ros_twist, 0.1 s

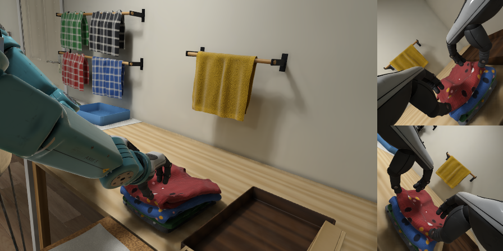R 512 -187 128, 28 29 -91, 63 66 40, 38, tips 15 21 124, 21 73 125, 4 73 125. L 450 -88 127, 38 12 -92, -88 -27 -40, 36, tips 15 -21 124, 21 -73 125, 4 -73 125. Base. Camera 374 -747 462, 34 90 -28, 94 -33 8

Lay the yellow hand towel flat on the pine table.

right_twist: {linear: {x: 0.009, y: 0.006, z: 0.114}, angular: {x: -0.29, y: 0.18, z: -0.02}}
right_gripper: {position: 0.047}
right_thumb: {thumb_x: -0.002, thumb_y: -0.041, thumb_z: 0.000}
right_index: {index_x: 0.000, index_y: 0.038, index_z: 0.000}
right_middle: {middle_x: 0.000, middle_y: 0.031, middle_z: 0.000}
left_twist: {linear: {x: 0.010, y: 0.015, z: 0.112}, angular: {x: -0.09, y: 0.33, z: 0.01}}
left_gripper: {position: 0.047}
left_thumb: {thumb_x: -0.001, thumb_y: 0.036, thumb_z: 0.000}
left_index: {index_x: 0.000, index_y: -0.044, index_z: 0.000}
left_middle: {middle_x: 0.000, middle_y: -0.051, middle_z: 0.000}
cmd_vel: {linear: {x: 0.000, y: 0.000}, angular: {z: 0.00}}
